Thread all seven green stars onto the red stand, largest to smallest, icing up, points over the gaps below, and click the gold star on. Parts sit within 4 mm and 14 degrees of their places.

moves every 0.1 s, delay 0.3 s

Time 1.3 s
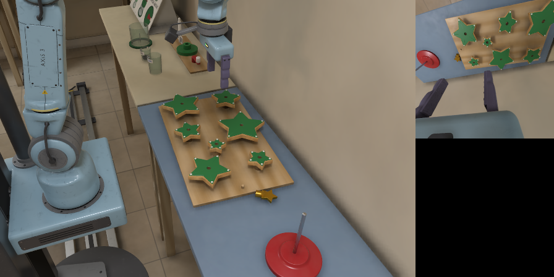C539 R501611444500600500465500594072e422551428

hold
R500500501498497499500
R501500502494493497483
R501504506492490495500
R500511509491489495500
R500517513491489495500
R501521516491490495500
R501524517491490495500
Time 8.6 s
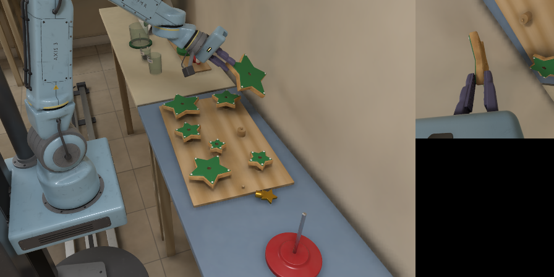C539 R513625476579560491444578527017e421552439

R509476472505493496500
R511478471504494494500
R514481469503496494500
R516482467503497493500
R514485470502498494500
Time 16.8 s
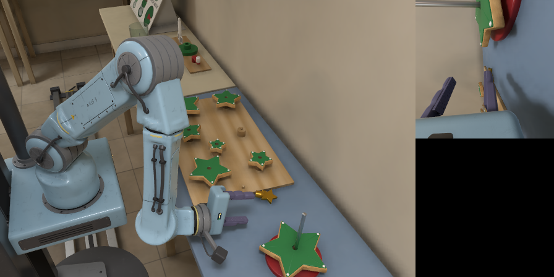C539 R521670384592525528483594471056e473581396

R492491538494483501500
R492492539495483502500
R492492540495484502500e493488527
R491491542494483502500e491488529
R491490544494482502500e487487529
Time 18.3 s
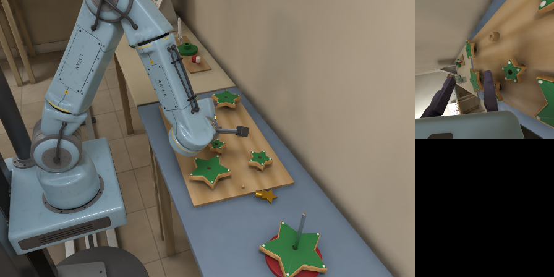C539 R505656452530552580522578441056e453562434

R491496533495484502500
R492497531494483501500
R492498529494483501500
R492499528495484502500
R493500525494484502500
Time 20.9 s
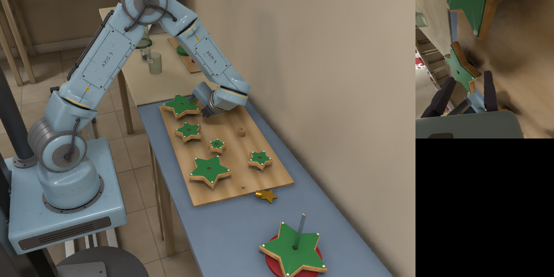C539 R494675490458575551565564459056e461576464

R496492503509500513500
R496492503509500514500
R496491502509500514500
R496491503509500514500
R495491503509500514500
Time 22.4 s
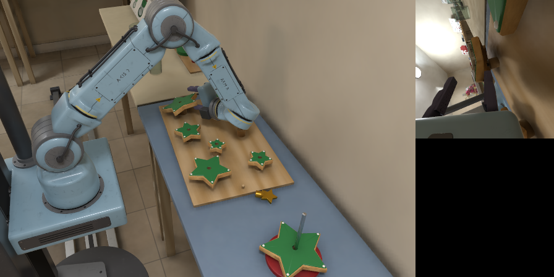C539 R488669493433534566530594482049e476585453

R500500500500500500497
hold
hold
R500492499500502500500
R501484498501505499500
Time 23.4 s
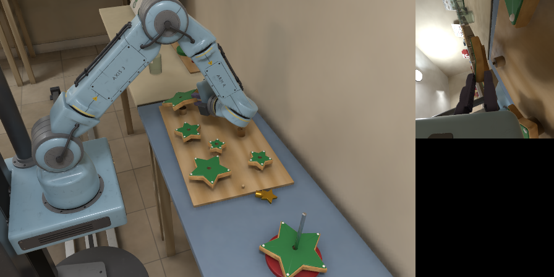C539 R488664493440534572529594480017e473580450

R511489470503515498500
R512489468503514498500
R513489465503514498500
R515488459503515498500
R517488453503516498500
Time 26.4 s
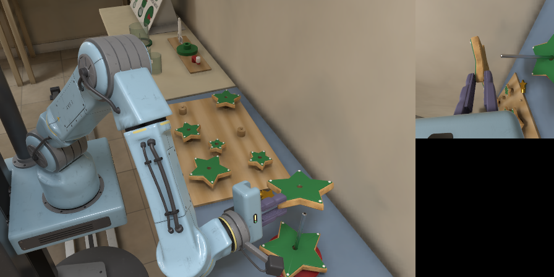C539 R534636360587503548511596475017e461576384

hold
hold
R499504500507501502500
R499508499514502505500
R499510499517502506500
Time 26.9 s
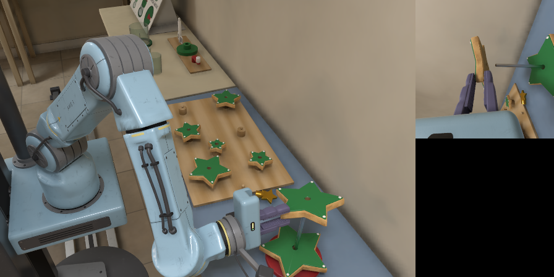C539 R535638357593500536509597476017e461576385

R499510499516501505500e502504495
R499509500510501503500
R499508500
R500507500
R500506500
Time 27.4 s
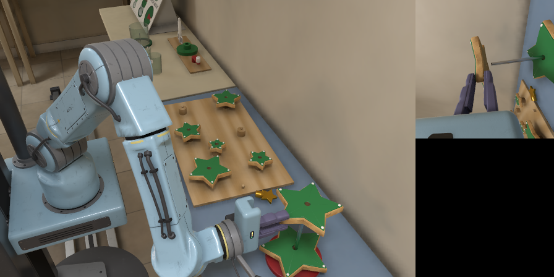C539 R535642357594500533501600497017e461578382

R500504500
hold
hold
hold
R500510500
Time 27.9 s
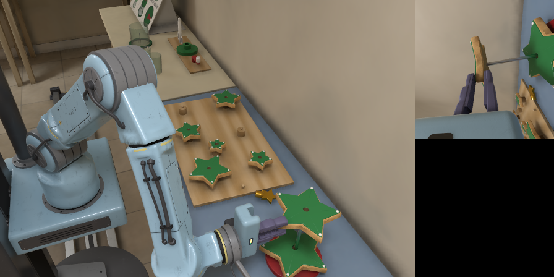C539 R535646357594500533500600500017e463580381

R500521500
R500526500
R500526500
R500525500
R500524500
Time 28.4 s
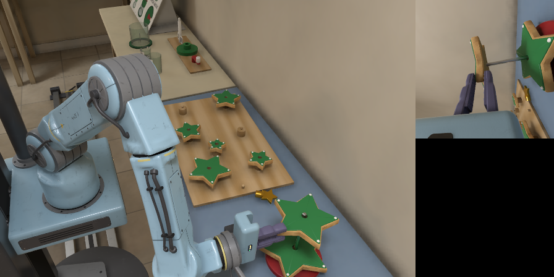C539 R535651357594500533500600500017e465582379

R500521500499500501500
R500520500499500502500
R500518500499500502500
R499518500499500502500
R500515500499500502500
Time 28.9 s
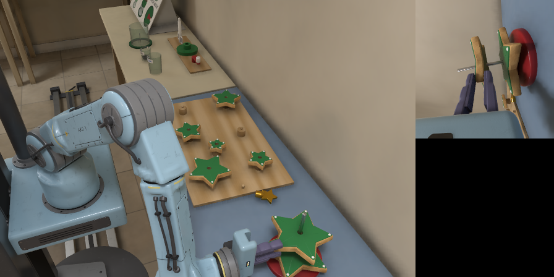C539 R535664357594501533499600499017e470591374

R500510500499500501514
R500505500
R500501500500500500500
hold
R500500500
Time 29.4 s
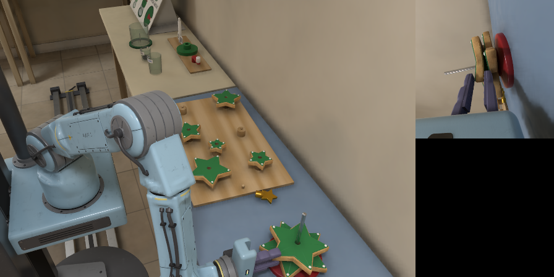C539 R535672357594505533496600497024e473596373

R498502499500500501500
R495504499499500502500
R493504498
R491503497499500501500
R488501495
R487499495
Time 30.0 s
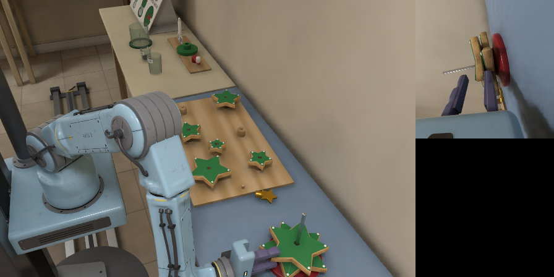C539 R533673356594506533494600497031e473597373

R491499497
hold
hold
hold
R503498491500506502500
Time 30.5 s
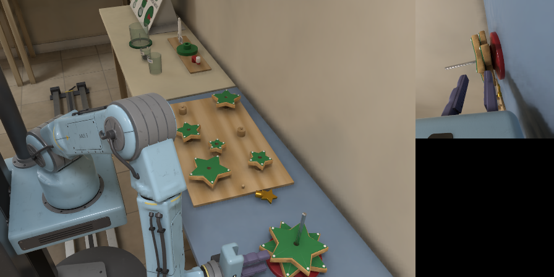C539 R528673354594507533494600496031e471596370

R505496483499512504500e503493512
R505496480499515505500
R505497479499516506500
R503497481500516506500
R501496484500516507540
R499496488501516507540
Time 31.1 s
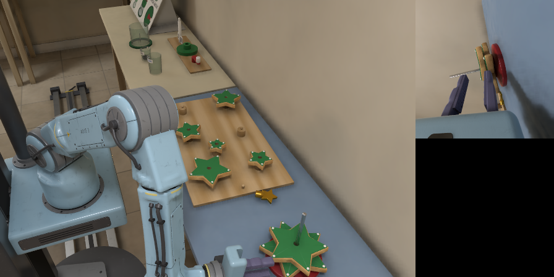C539 R530672349597512519489599497031e472593374

R497495492501516507540
R494494496502516508534
R493493501502516509500
R492492505503515509500
R491491510503514509500
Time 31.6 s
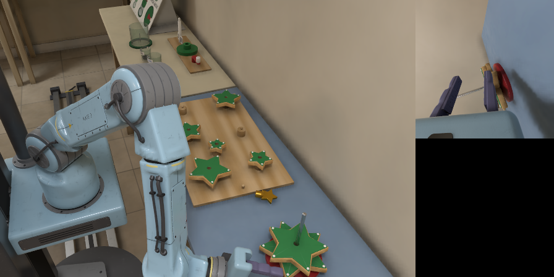C539 R530670341597524490476597503051e472587384

R489490516504513509500
R488490521504513510500
R488491525505511510500
R489491529505508510500
R490491531505506509500
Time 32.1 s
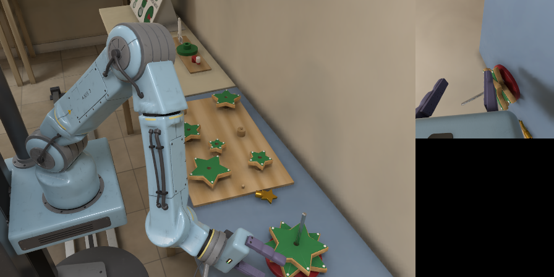C539 R525665344586540467464592517072e468575401

R491491534505505510500
R490494534506504510500
R489495535506503510500
R488496536506502510500
R489497537507500511500
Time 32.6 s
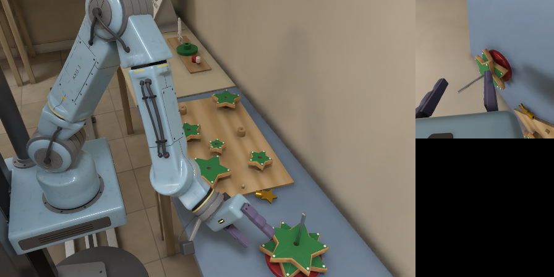C539 R519661360571558460452582531072e457564418

R488498536507499512500
R487499535506499512500
R486500536507498513500
R484501535507498513500
R482501533508498513500
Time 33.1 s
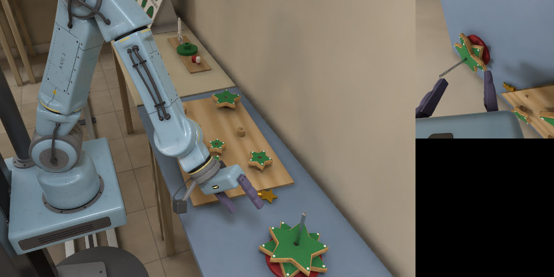C539 R513659379557575466438566542072e443557427

R481503534508497514500
R480503531509497514500
R480504532510497514500
R481503530512497513500
R481503531513496513500
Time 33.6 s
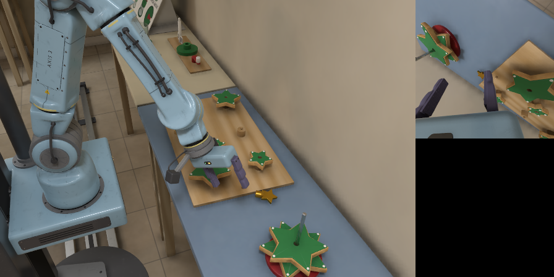C539 R504659398538590479423543546072e432553426

R483502530514496511500
R484501529514496509500
R488503522512497507500
R492506516509498505500
R497506509505499503500
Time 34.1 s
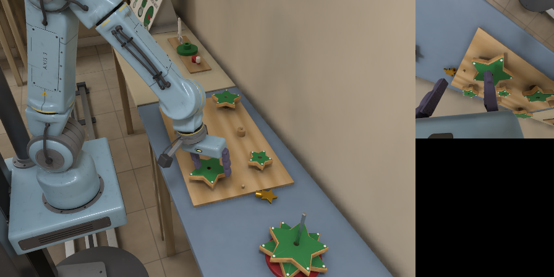C539 R493661415516599502413513547072e429552423

R499502503502500501500
hold
hold
hold
R499511499
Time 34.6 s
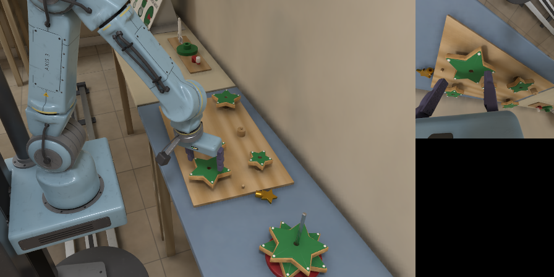C539 R489663423508599515411500545072e431553422

R499521500
R500522500
R499516500
R500512499
R501510499
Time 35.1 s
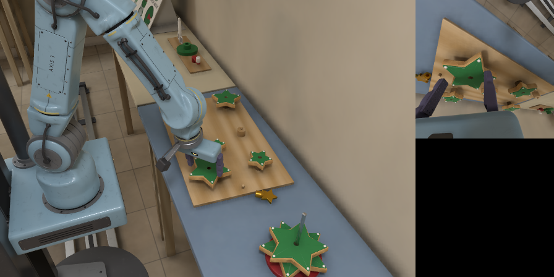C539 R489669422507599515411500545072e434554422

hold
hold
R500500500
R500500500500500500494
hold
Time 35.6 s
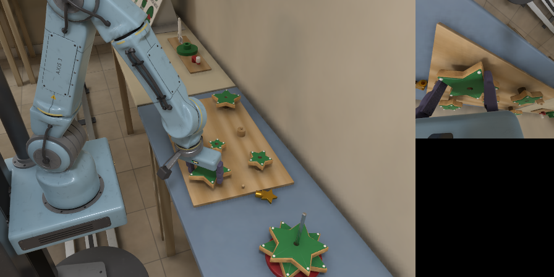C539 R489674422508599515411500545072e440556421

R500500500
R500500500500500500495
hold
hold
R501491499500501500500
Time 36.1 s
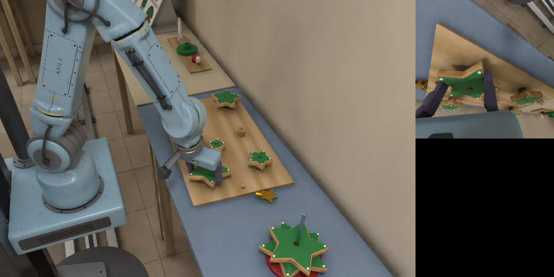C539 R489674422508599515411500545068e440556421

R503482497500503500500
R508479492500506499500
R514480486500508500500
R517482481500508500500
R518481480500507500500
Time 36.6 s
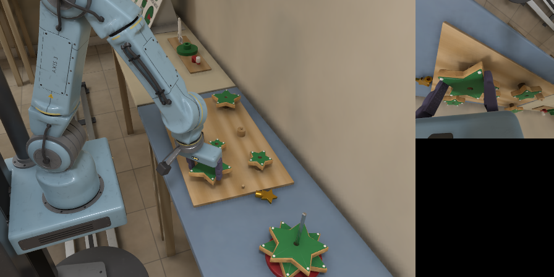C539 R490669421508599515412500548068e437555421

R518482480500506500500
R520482478500505500500
R521481477500505500500
R521480477500505500500
R520481477500505500500
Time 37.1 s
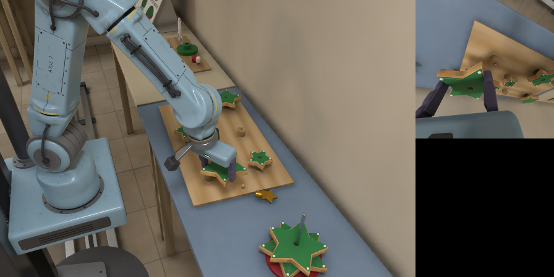C539 R499659411510599514419500559068e435554420

R521481476500505500500
R522481476500505499500
R521481477500505499500
R520482477500505500500
R520482477500504500500
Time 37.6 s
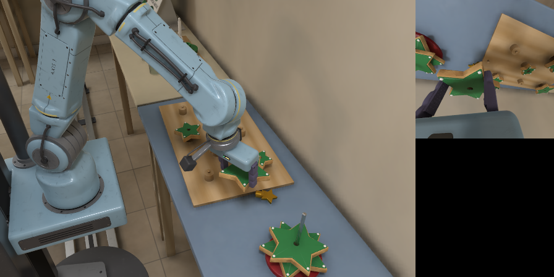C539 R510648398511599513425500566068e439556417

R521482477500504500500
R520483478500505500500e516508495
R521483477500505500500e518509495
R521483477500505500500
R520483477500506500500
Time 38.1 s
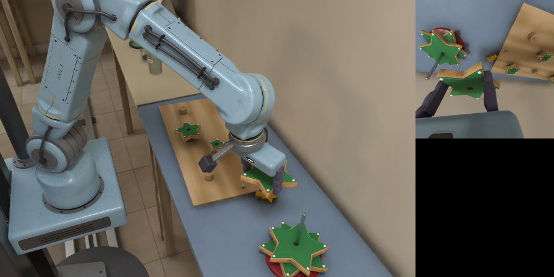C539 R521638386512599512431500572068e446559413

R520484478500506499500
R519486479500507499500
R517489480500508500500
R512497485500508500500
R507506492500506500500
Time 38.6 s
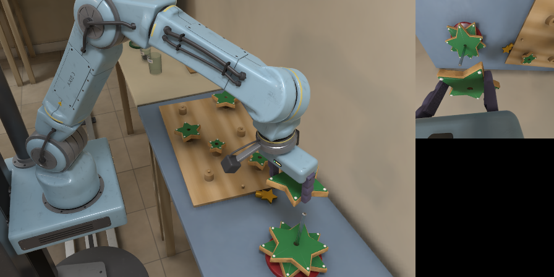C539 R533629374514598511439500579068e455564409

hold
R501502500
hold
hold
R499512500500501500500
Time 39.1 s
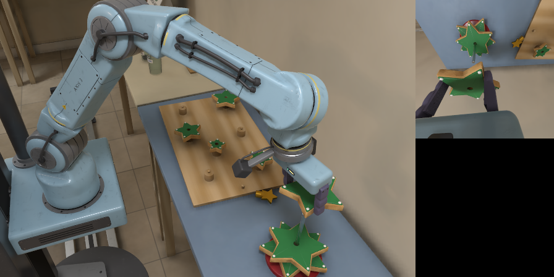C539 R537629368514599509448500585068e461568406

R498523500
R499528501
R499525501
R500518500
R500512500
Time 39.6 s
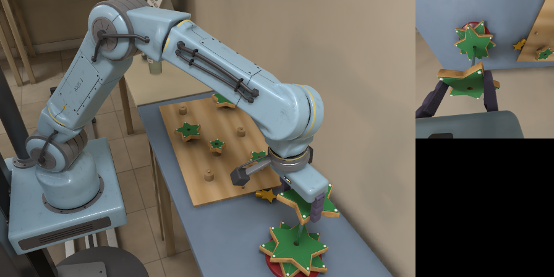C539 R537635368515599509448500586068e461569406

R500509500
R500507500
R500504499
hold
hold
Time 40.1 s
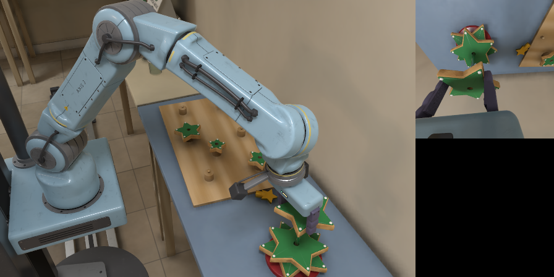C539 R537644369515599509448500586068e463570406

hold
R500511501
R500523501
R500529500
R500529499500501500500
R500528500
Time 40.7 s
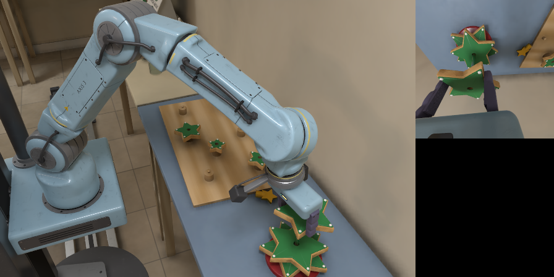C539 R537646369515599509448500586068e464571406

R500527501
R499521500
R499515500
R500511500
R500509500500500500510
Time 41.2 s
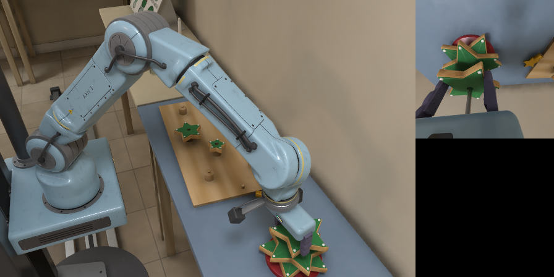C539 R537662369514599509449500586068e468575404

hold
R500501499
hold
R500500500
hold
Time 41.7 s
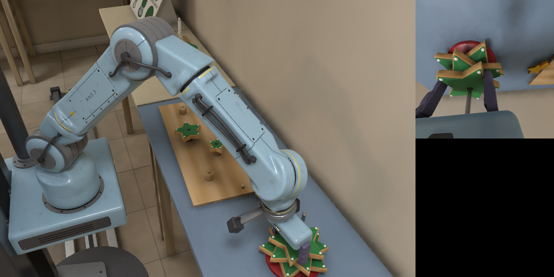C539 R536668369514599509449499586072e470577403

hold
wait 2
R499491501500499500500
R496482503500497500500
R488480509500493500500
R480485514500490500500
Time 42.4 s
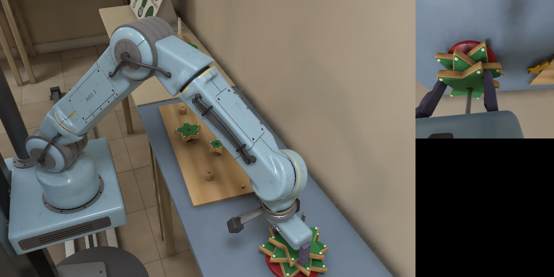C539 R536667369514599509449499586072e470577403

R474487518500489500500
R471490521500491500500
R471493524500492500500
R472493526500492500500
R473494528500493501500
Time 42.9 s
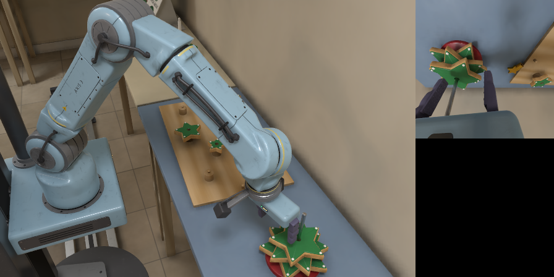C539 R527659375513599511437500577072e461569405

R473495531500493501500
R472495537500493500500
R470494542500492500500
R471495547500492500500
R474496549500492500500
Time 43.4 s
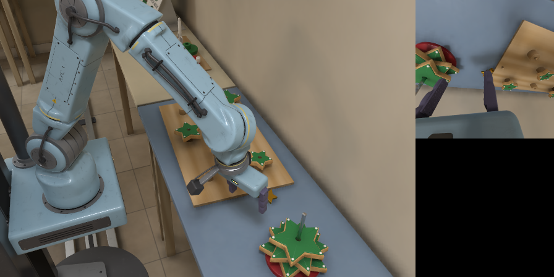C539 R512655390511599513427500568072e448560412

R477497550501492501500
R480497552501492501500
R484498553500492500500
R486499555500492500500
R490500554500493500500
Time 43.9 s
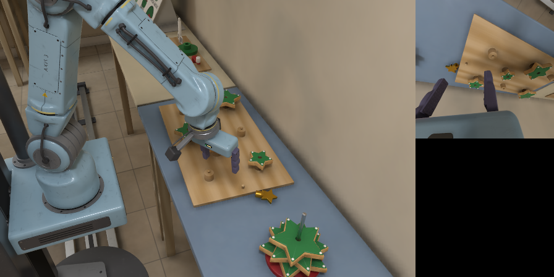C539 R498653416509598515417499556072e431553421

R494500554500493500500
R497500556500493500500
R500501555501493500500
R503502555501492500500
R505503555500492500500
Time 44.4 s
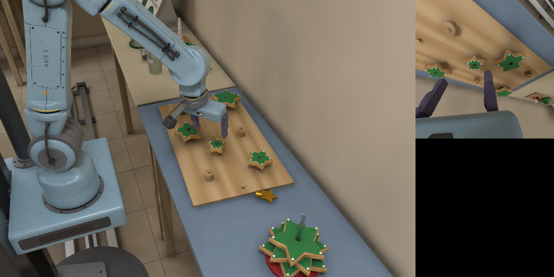C539 R492653446508599515410500544072e425551427

R508504555500492500500
R510504554501492500500
R511504547501493500500
R512505542500493500500e520511523
R512506537500494500500
